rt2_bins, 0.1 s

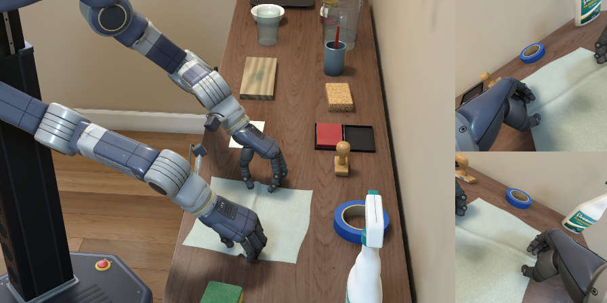R 622 162 836, -8 19 -98, 79 61 5, 30, tips 16 24 125, 21 69 125, 4 69 125, -12 70 122, -28 72 109. L 500 321 836, 16 -13 -98, -80 -60 -5, 32, tips 15 -23 124, 21 -69 125, 4 -71 125, -12 -70 122, -28 -72 109. Camera 1438 -519 1790, -65 51 -57, 63 78 -1

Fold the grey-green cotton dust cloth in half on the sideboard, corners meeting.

0 127 127 128 128 128 128 198 128 129 128 128 127 128 128 127 128 128 127 128 128 127 128 128 127 128 128 128 128 187 129 127 129 128 129 128 128 129 129 128 129 128 128 129 128
